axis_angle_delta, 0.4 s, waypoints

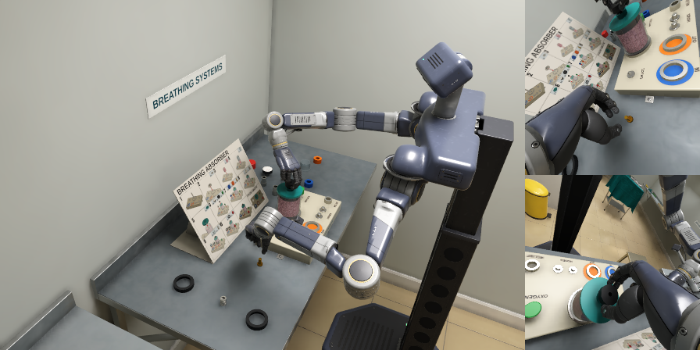R 483 43 1017, -1 0 -100, -85 53 1, 38, tips 15 18 125, 24 72 126, 7 72 126, -10 40 66, -21 40 59. L 461 317 928, 0 0 -100, -64 77 0, 20, tips 15 -30 124, 24 -64 125, 6 -64 125, -10 -40 66, -21 -39 59. Base. Camera 23 1275 1928, 35 -75 -56, -90 -44 3

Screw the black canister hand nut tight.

right position: 0.0 -0.1 -0.1; rotation: -0.02 -0.01 -1.00 18.7; gripper: 2.1; thumb: 0.0 1.1 -0.2; index: -0.1 -0.6 -0.1; middle: 0.0 -0.5 -0.2; ring: 0.0 0.0 -0.1; little: 0.0 0.0 -0.1
left position: 0.0 0.0 0.0; gripper: 1.9; thumb: 0.0 0.0 0.0; index: 0.0 0.0 0.0; middle: 0.0 0.0 0.0; ring: 0.0 0.0 0.0; little: 0.0 0.0 0.1
base: 0.0 0.0 0.0
